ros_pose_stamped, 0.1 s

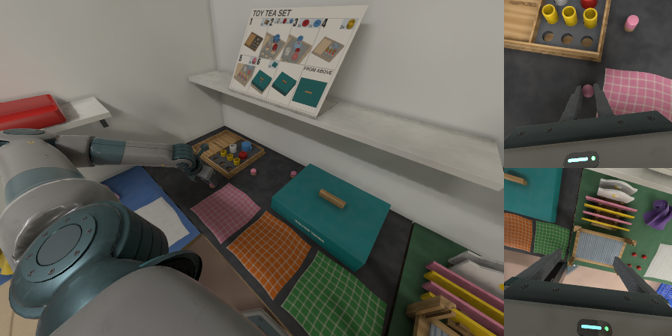R 410 -323 1147, 0 0 -100, 0 -100 0, 128. L 434 541 796, 41 9 -91, 23 -97 0, 28. Base. Head 38 42. Camera 119 52 1384, 58 46 -67, 62 -79 0
right_pose: {position: {x: 0.4101, y: -0.3226, z: 1.1472}, orientation: {x: -1.000, y: 0.000, z: 0.001, w: 0.000}}
right_gripper: {position: 0.1280}
left_pose: {position: {x: 0.4342, y: 0.5414, z: 0.7962}, orientation: {x: -0.970, y: -0.111, z: -0.214, w: 0.024}}
left_gripper: {position: 0.0280}
base: {forward: 0.0000, left: 0.0000, turn_left: 0.000}
head: {pan: 0.663, tilt: 0.733}

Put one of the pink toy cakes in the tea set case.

right_pose: {position: {x: 0.4098, y: -0.3228, z: 1.1473}, orientation: {x: -1.000, y: 0.000, z: 0.000, w: 0.000}}
left_pose: {position: {x: 0.4373, y: 0.5437, z: 0.8261}, orientation: {x: -0.971, y: -0.107, z: -0.213, w: 0.023}}
left_gripper: {position: 0.0250}
base: {forward: 0.0002, left: -0.0002, turn_left: 0.000}
head: {pan: 0.661, tilt: 0.733}
